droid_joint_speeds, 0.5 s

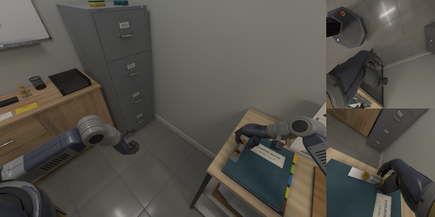R joints 64 64 -74 82 83 -71 -38, 530 -289 63, -1 -1 -100, 67 74 -1, 25, tips 14 27 124, 24 67 125, 7 67 125, -10 41 64, -22 40 56. L joints 77 66 -92 124 61 -75 -154, 446 217 102, 84 -34 -43, 43 -9 90, 47, tips 15 -16 124, 21 -78 125, 4 -78 125, -13 -78 122, -28 -80 109. Torso joints 527. Base. Camera 115 16 596, 73 14 -66, 19 -98 0

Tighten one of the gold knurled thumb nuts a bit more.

[-0.25, 0.13, 0.09, -0.54, 0.31, -0.19, -0.66, 0.74, 0.000, 0.000, 0.000, 0.000, 0.000, 0.000, 0.000, 0.000, 0.000, 0.000, -0.002, 0.005, 0.002, 0.000, 0.004, 0.01, 0.00, -0.01, 0.01, -0.01, 0.00, 0.00, 0.51, 0.000, 0.000, 0.000, 0.000, 0.000, 0.000, 0.000, 0.000, 0.000, 0.000, 0.000, 0.000, 0.000, 0.000, 0.000, 0.001, 0.000, 0.000, 0.000]
